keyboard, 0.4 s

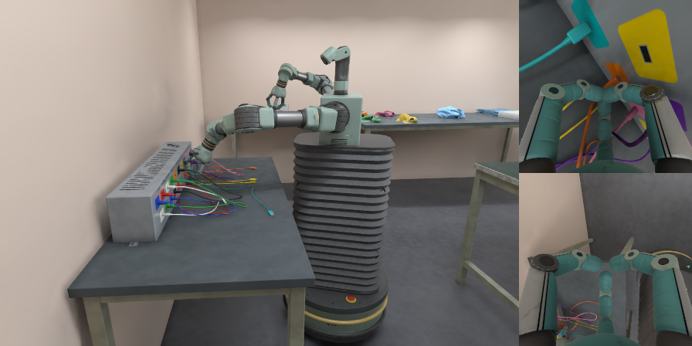R 78 219 1997, -31 93 21, 77 38 -52, 13, tips 0 -14 132, 12 7 132, -13 8 133. L -318 437 1383, -56 83 -2, -83 -56 -4, 0, tips 0 2 132, 7 -6 132, -7 -6 132. Base. Camera 487, 0 30 95, 100 2 0

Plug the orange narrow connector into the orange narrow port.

R> x1 L> a7 j4 z17
